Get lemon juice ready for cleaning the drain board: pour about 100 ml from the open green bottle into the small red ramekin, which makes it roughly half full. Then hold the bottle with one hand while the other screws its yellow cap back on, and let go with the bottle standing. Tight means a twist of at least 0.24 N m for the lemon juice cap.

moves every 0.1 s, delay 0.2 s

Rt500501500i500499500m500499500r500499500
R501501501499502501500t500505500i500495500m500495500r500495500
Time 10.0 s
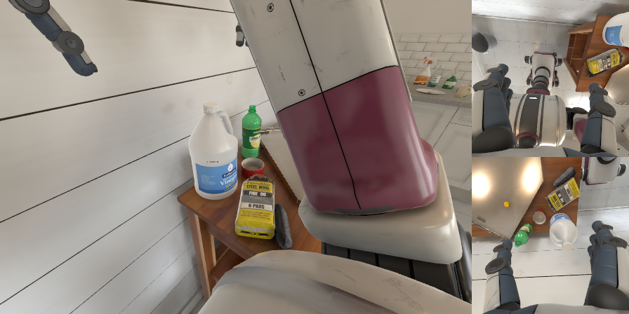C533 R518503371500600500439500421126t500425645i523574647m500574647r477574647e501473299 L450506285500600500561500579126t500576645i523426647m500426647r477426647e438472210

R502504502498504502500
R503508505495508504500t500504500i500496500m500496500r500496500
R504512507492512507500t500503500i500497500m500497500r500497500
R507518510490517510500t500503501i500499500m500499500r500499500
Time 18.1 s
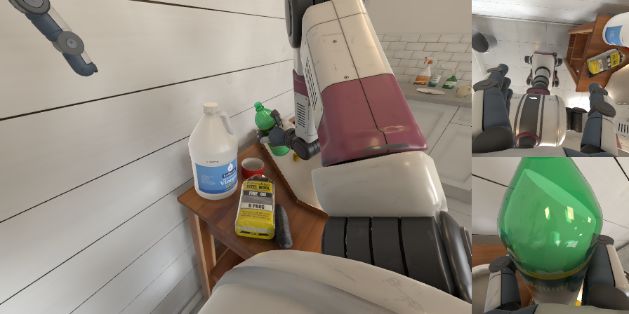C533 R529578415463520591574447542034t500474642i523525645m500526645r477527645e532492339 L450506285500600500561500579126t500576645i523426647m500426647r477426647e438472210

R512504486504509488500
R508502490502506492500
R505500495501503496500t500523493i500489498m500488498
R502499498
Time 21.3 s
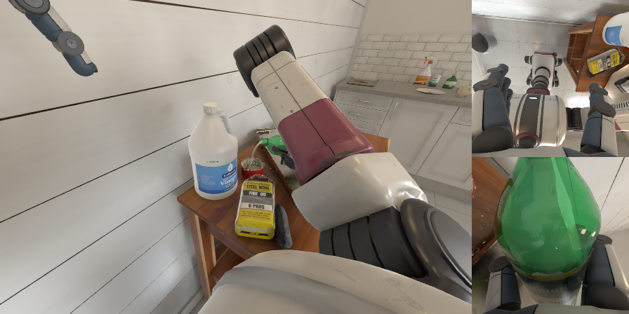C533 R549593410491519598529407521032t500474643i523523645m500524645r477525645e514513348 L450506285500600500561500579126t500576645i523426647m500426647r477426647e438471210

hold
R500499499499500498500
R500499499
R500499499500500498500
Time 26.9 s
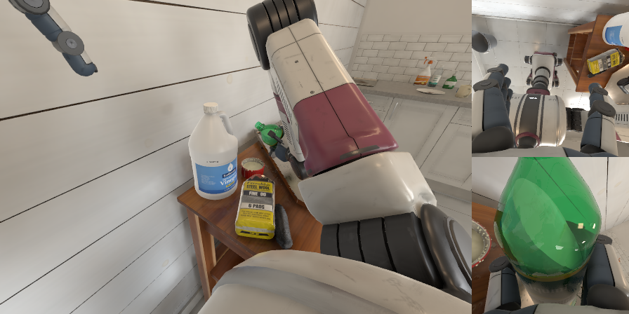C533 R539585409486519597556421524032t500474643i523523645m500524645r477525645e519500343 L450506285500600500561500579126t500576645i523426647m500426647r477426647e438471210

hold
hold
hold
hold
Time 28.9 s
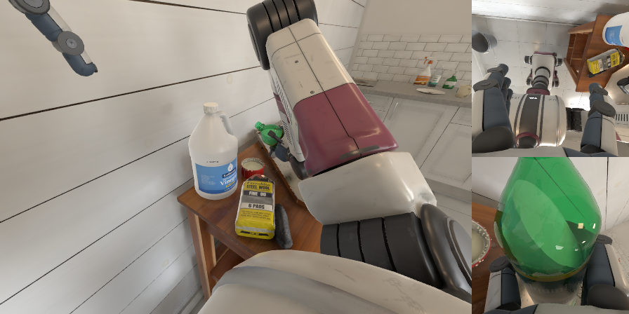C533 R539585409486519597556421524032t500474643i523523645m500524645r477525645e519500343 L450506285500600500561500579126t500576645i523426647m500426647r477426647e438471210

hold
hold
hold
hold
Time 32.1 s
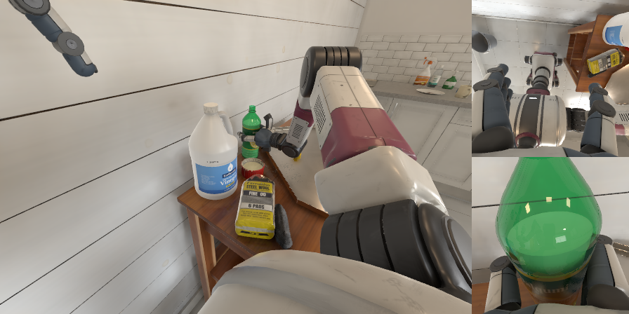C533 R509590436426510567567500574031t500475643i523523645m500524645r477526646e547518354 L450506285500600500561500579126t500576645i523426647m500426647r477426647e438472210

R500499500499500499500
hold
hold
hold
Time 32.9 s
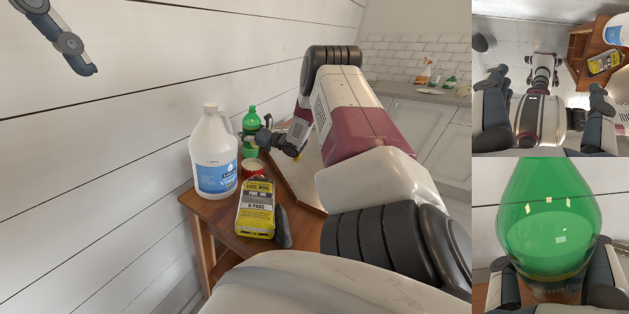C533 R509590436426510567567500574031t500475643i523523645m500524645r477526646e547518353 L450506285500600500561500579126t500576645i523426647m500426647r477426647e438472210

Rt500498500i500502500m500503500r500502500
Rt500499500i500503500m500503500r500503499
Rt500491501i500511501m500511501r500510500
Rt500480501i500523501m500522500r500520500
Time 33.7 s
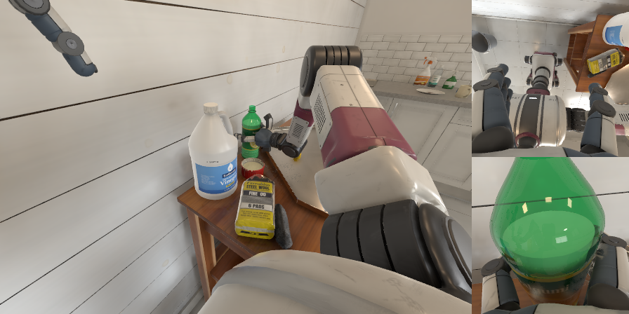C533 R509590436426511567567500574081t500450645i523550646m500548646r477547646e547518353 L450506285500600500561500579126t500576645i523426647m500426647r477426647e438472210

Rt500501500i500499500m500501500r500502500
R502501499t500491500i500508500m500509500r500510500
R504501497501500501500t500484500i500517500m500518500r500516500
R505501495t500483500i500517500m500517500r500514500
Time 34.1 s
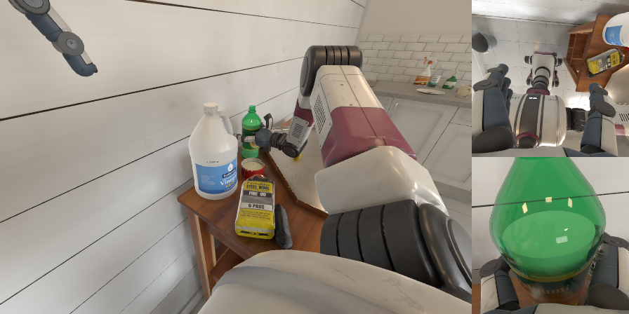C533 R509590436426511567567500574081t500450645i523549646m500549646r477548646e547518353 L450506285500600500561500579126t500576645i523426647m500426647r477426647e438472210

R506500494t500488500i500511500r500511500
R509496491t500493500
R514493487
R520490481r500501500
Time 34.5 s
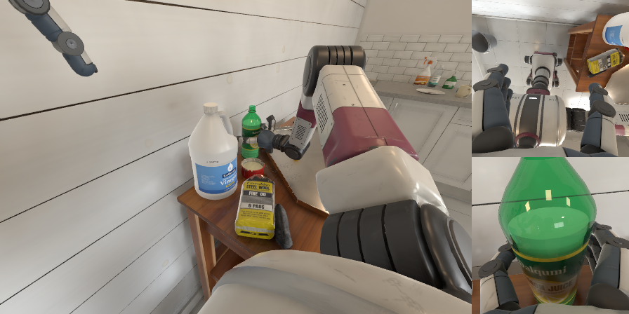C533 R512590433426509567567500574117t500433645i523567646m500567647r477566647e549517353 L450506285500600500561500579126t500576645i523426647m500426647r477426647e438472210

R525487477
R527486475
R527487476
R521490481
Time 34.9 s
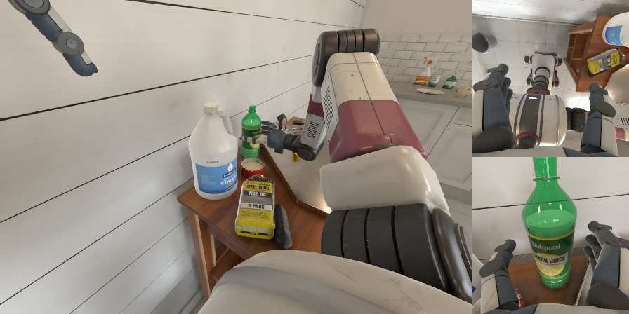C533 R521586425427510567567500574118t500431645i523568646m500567647r477567647e551512350 L450506285500600500561500579126t500576645i523426647m500426647r477426647e438472210

R514493487
R507496493
hold
hold
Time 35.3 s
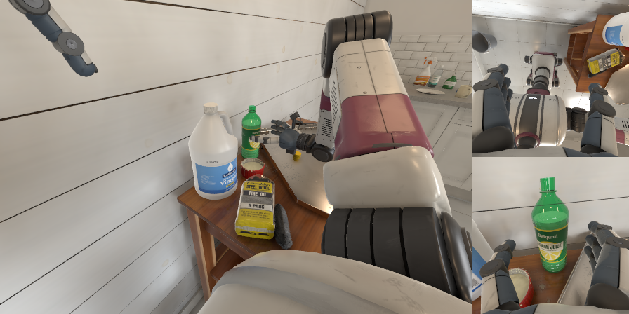C533 R529582418426510567567500574119t500431645i523568646m500567647r477567647e553506347 L450506285500600500561500579126t500576645i523426647m500426647r477426647e438472210

R500500500
hold
hold
hold
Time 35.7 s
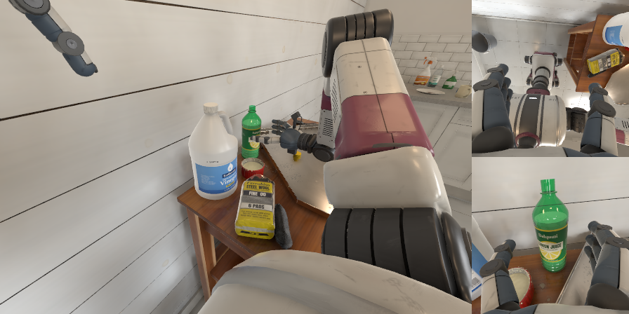C533 R529582418426509567567500574119t500431645i523568646m500567647r477567647e553506347 L450506285500600500561500579126t500576645i523426647m500426647r477426647e438472210

hold
hold
hold
hold
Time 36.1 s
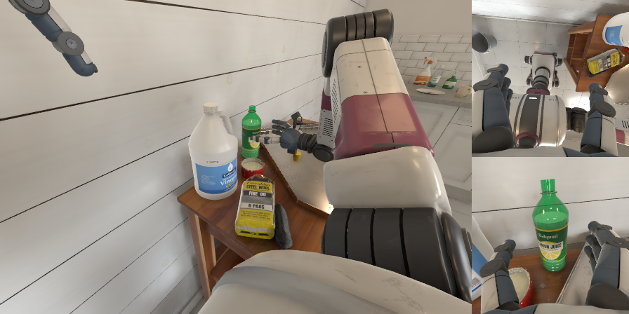C533 R529582418426509567567500574119t500431645i523568646m500567647r477567647e553506347 L450506285500600500561500579126t500576645i523426647m500426647r477426647e438472210

hold
hold
hold
hold
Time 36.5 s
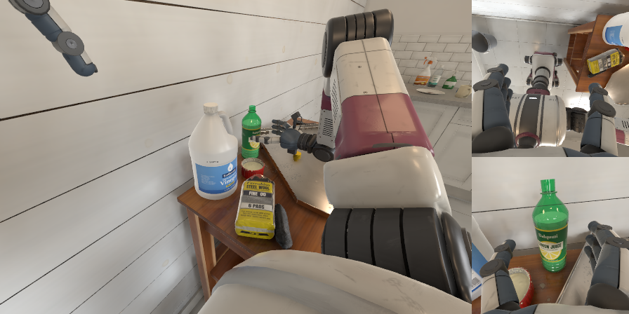C533 R529582418426509567567500574119t500431645i523568646m500567647r477567647e553506347 L450506285500600500561500579126t500576645i523426647m500426647r477426647e438472210

hold
hold
hold
hold
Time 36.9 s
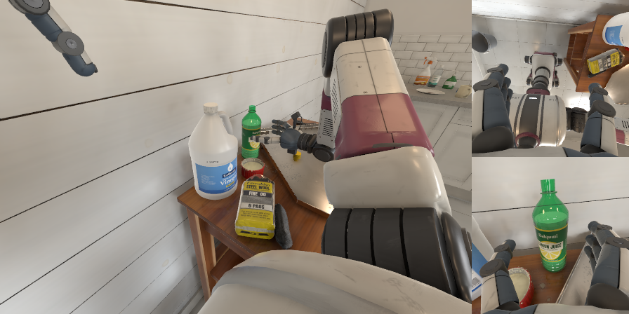C533 R529582418426509567567500574119t500431645i523568646m500567647r477567647e553506347 L450506285500600500561500579126t500576645i523426647m500426647r477426647e438472210

hold
hold
hold
hold
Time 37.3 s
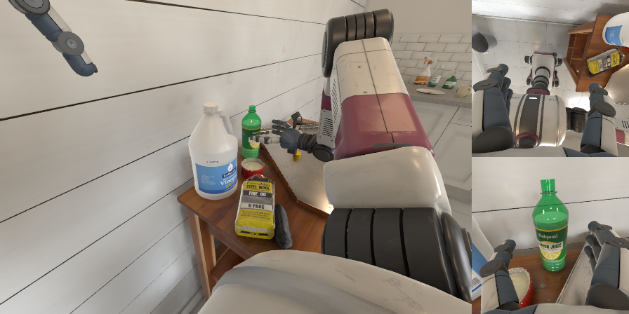C533 R529582418426509567567500574119t500431645i523568646m500567647r477567647e553506347 L450506285500600500561500579126t500576645i523426647m500426647r477426647e438472210

hold
hold
hold
hold
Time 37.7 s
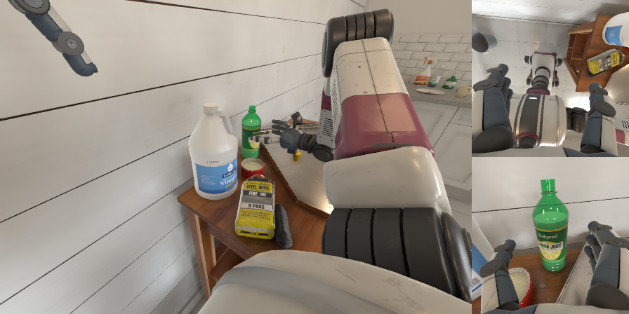C533 R529582418426509567567500574119t500431645i523568646m500567647r477567647e553506347 L450506285500600500561500579126t500576645i523426647m500426647r477426647e438472210

hold
hold
Ri500501500r500501500
Rt500499500i500508498m500502500r500508498
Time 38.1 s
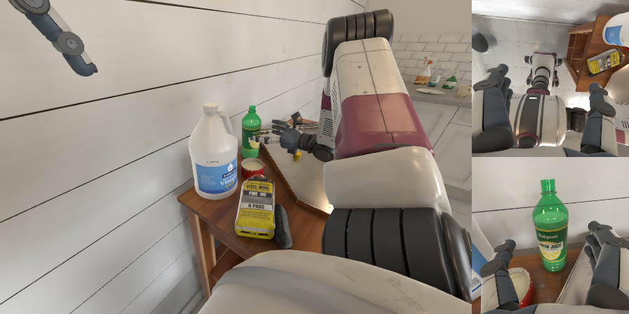C533 R529582418426509567567500574119t500431645i523568646m500567647r477567647e553506347 L450506285500600500561500579126t500576645i523426647m500426647r477426647e438472210

Rt500496500i500521492m500504500r500517494
Rt500495500i500524490m500506500r500527488
Rt500495500i500524487m500505500r500526486
Ri500516489r500519488
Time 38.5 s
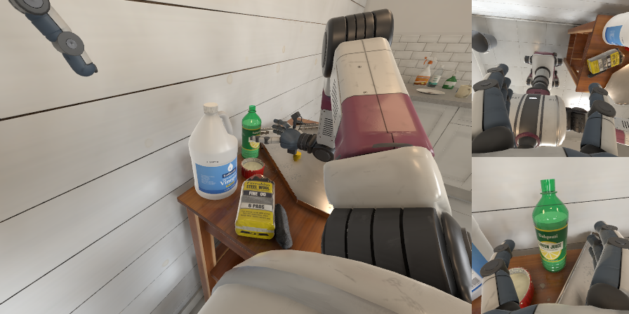C533 R529582418426509567567500574126t500427645i523585641m500571646r477583641e553506347 L450506285500600500561500579126t500576645i523426647m500426647r477426647e438472210

Ri500510493
Ri500505496
hold
hold
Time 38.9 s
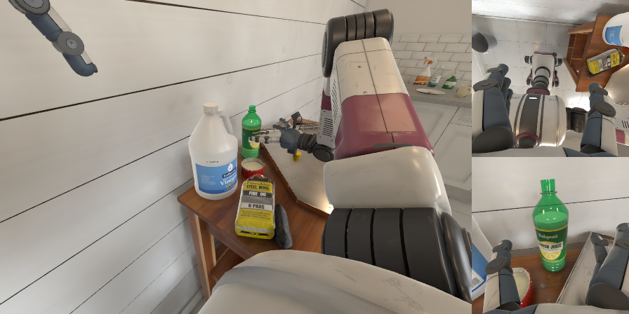C533 R529582418426509567567500574126t500424645i523601630m500574646r477602630e553506347 L450506285500600500561500579126t500576645i523426647m500426647r477426647e438472210

R505501501500499498500t500506500m500493500
R511502503499497495500t500512500m500487500
R520504507499493490500t500512500m500488500
R528506509500490486500t500510500m500489500
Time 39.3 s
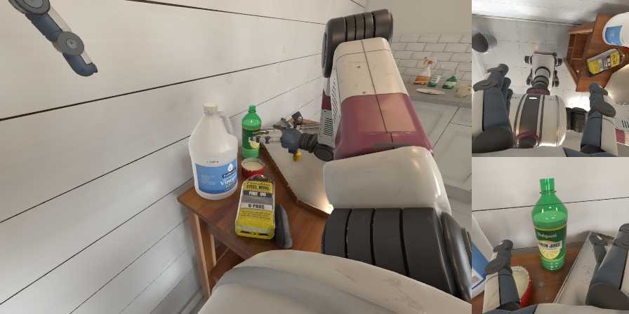C533 R531582418426511566566498575125t500428645i523603629m500570647r477603629e553506347 L450506285500600500561500579126t500576645i523426647m500426647r477426647e438472210

R534507511500488480500t500508500m500488500
R535508511499485476500t500506500m500488500
R530507508499484474500t500506499m500489500
R524507505499484473500t500507499m500488500
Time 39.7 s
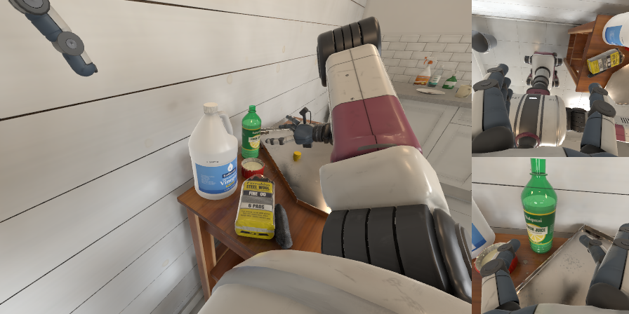C533 R544586422421534551548483586094t500441646i523603629m500552647r477603629e551511350 L450506285500600500561500579126t500576645i523426647m500426647r477426647e438471210

R519506503499484472500t500508499m500488500
R515506502499484472500t500508500m500490500
R513505501500483472500t500509500m500495500
R512506501500483472500t500509500m500497500
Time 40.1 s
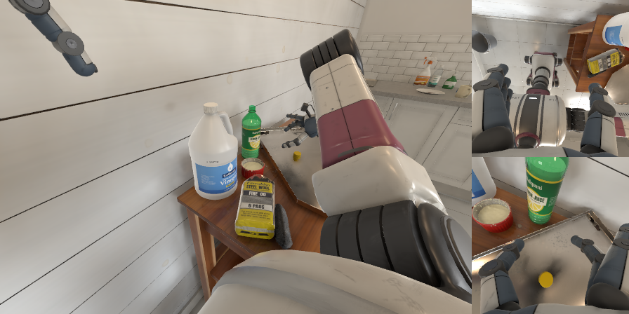C533 R553589423429561534520472594076t500447645i523603629m500540647r477603629e547515352 L450506285500600500561500579126t500576645i523426647m500426647r477426647e438472210

R510506500499484473500t500510500m500498500
R509506499499484473500t500509500
R508506499499484472500t500502500m500493499
R508506499499483472500t500509499i500497502m500481496r500497502
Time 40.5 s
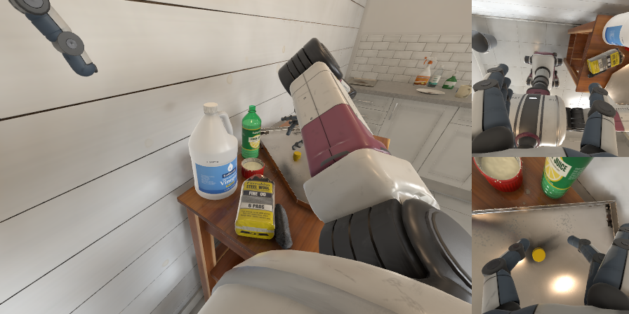C533 R559592423456588517480472594060t500458645i523603629m500536647r477603629e535519354 L450506285500600500561500579126t500576645i523426647m500426647r477426647e438472210

R508506499499484473500t500502500i500500499m500498500r500500499
R508506499499485474500t500503500i500501499m500506501r500501499e468510498
R506506499499486477500
R505505499500489481500
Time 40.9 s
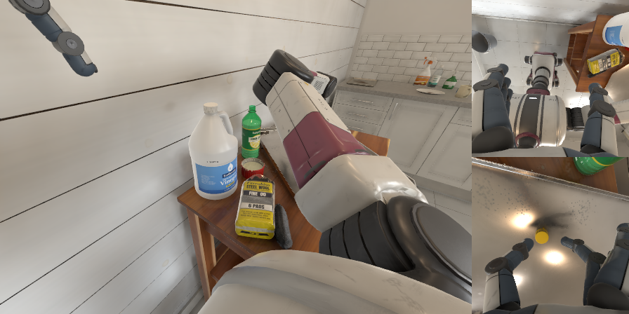C533 R563595422491599509450488586050t500462645i523602630m500530646r477601630e521524354 L450506285500600500561500579126t500576645i523426647m500426647r477426647e438471210

R504503499500493487500
R502502499500496493500
R501501500500498497500m500501500
hold
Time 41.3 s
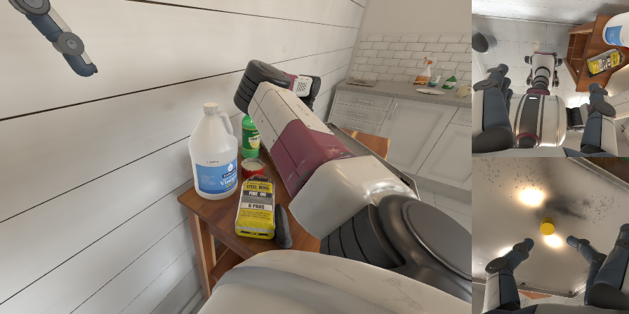C533 R565596422510599509439499579055t500463645i523603629m500535647r477603629e514527353 L450506285500600500561500579126t500576645i523426647m500426647r477426647e438472210

R500500500
hold
hold
hold
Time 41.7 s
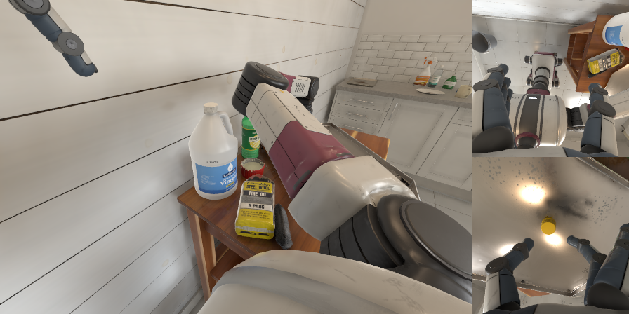C533 R565597422511599509438500578055t500463645i523603629m500535647r477603629e513527353 L450506285500600500561500579126t500576645i523426647m500426647r477426647e438472210

hold
hold
R500504499500500499500
R500508498
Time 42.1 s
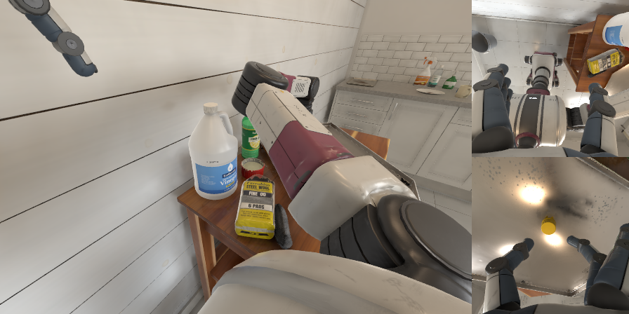C533 R565597422511599509438500578055t500463645i523603629m500535647r477603629e513527353 L450506285500600500561500579126t500576645i523426647m500426647r477426647e438472210

R499514498
R499518498t500504500m500496500
R500519498t500505500m500495500
R500517499t500505500m500495500
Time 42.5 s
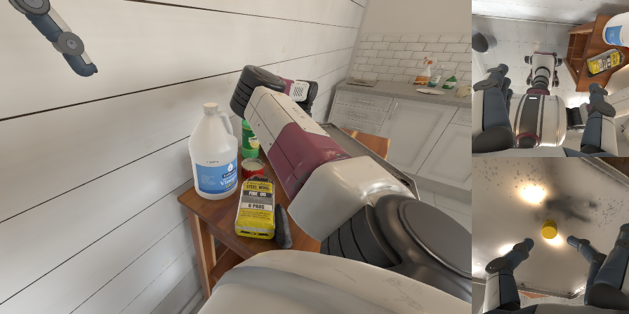C533 R565601421512599509438500578055t500463645i523603629m500535647r477603629e512529353 L450506285500600500561500579126t500576645i523426647m500426647r477426647e438472210

R501514500t500502500m500498500
R500510500t500506499i500497502m500491498r500498502
R500505500t500503499i500499500m500496499r500499500
Rt500508499i500497503m500489498r500497503
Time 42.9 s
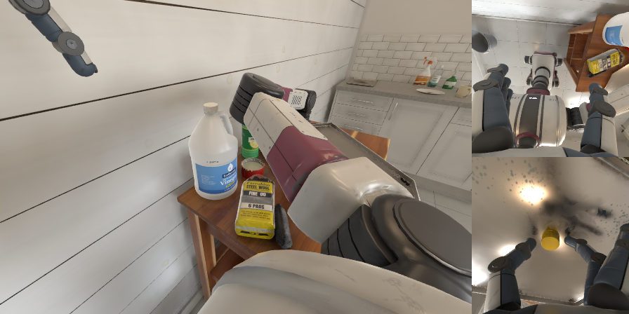C533 R565608421512599509438500579044t500468645i523602630m500529646r477603629e511533354 L450506285500600500561500579126t500576645i523426647m500426647r477426647e438472210

Rt500500501i500502499m500503501r500501499
Rt500504500m500498501
Rt500504500m500498501
Rt500505500
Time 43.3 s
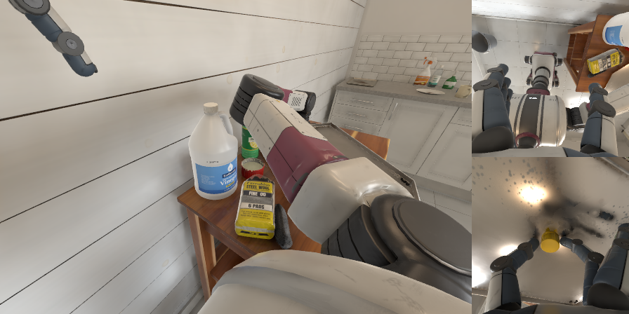C533 R565608421512599509438500578036t500472645i523602630m500525646r477601630e511533354 L450506285500600500561500579126t500576645i523426647m500426647r477426647e438472210

Rt500504500m500496500
Rt500504500m500496500
Rt500501500m500497500
R500501500t500506498i500498502m500490497r500500499
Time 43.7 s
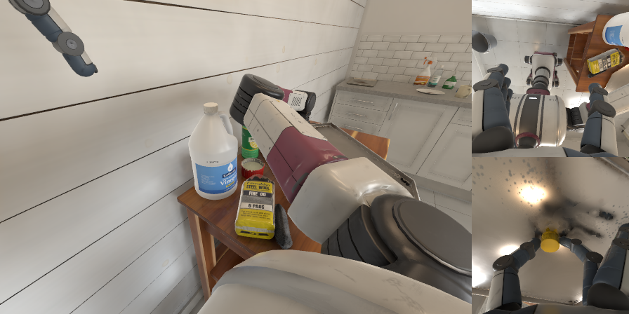C533 R565608421512599510438500578029t500476645i523603629m500522646r477600631e511533354 L450506285500600500561500579126t500576645i523426647m500426647r477426647e438472210

Rt500510497i500495505m500483494r500497503
Rt500512496i500492506m500481493r500494505
Rt500513496i500493506m500481493r500494505
Ri500494505r500494504
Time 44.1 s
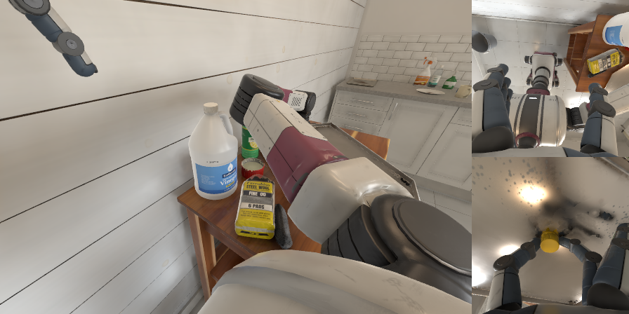C533 R565609421512599510438500578026t500477645i523598634m500520646r477597634e511533354 L450506285500600500561500579126t500576645i523426647m500426647r477426647e438472210

Ri500493505r500495503
Rr500496503
Rr500494504
R500498500
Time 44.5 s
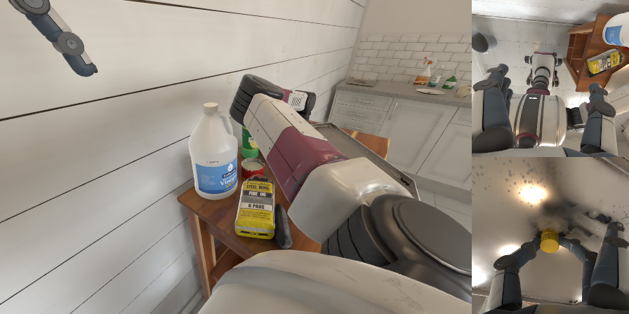C533 R565609421512599509438500578025t500477645i523590639m500520646r477590639e511533354 L450506285500600500561500579126t500576645i523426647m500426647r477426647e438472210

R500493500r500499501
R500485500500499500500r500500499
R499475500
R497464501499495500500
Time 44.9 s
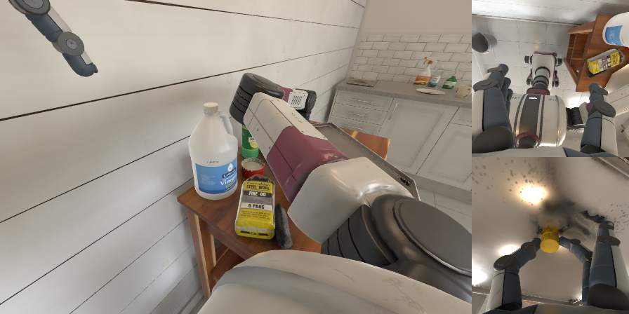C533 R565605421512599510438500578025t500477645i523584643m500520646r477586642e511532353 L450506285500600500561500579126t500576645i523426647m500426647r477426647e438472210

R494454502499487500500r500495502
R490448502500480500500r500493504e501466491
R488446502500475500500
R486446503500472500500
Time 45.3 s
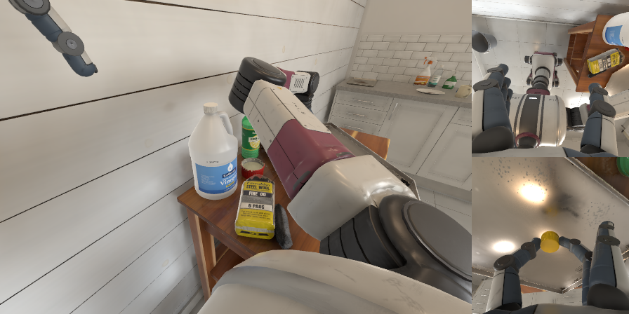C533 R563590421511599510428501569025t500477645i523584643m500520646r477583642e511525352 L450506285500600500561500579126t500576645i523426647m500426647r477426647e438472210

R484447504500470500500
R479449505500469500500
R473453506499469500500
R467459507499468500500
